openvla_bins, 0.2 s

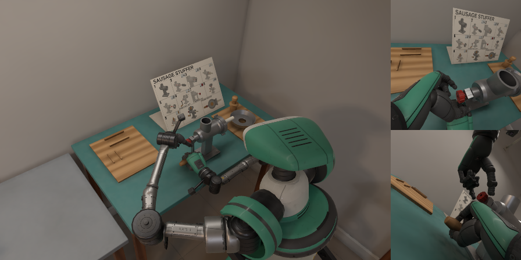R -52 142 1386, -45 -1 89, -35 -91 -19, 0, tips 15 33 123, 17 50 124, 7 44 67, -10 41 61, -21 40 54. L -42 56 1305, 62 35 70, 62 33 -71, 31, tips 15 -15 124, 15 -78 126, 6 -44 74, -10 -41 66, -22 -40 59. Base. Camera 1070, 4 -74 -67

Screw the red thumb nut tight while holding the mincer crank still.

128 128 128 128 128 128 1 128 128 128 128 128 128 128 128 127 128 129 127 128 129 126 128 128 129 145 149 122 83 128 128 128 128 128 128 128 128 128 128 128 128 128 128 128 128 128 128
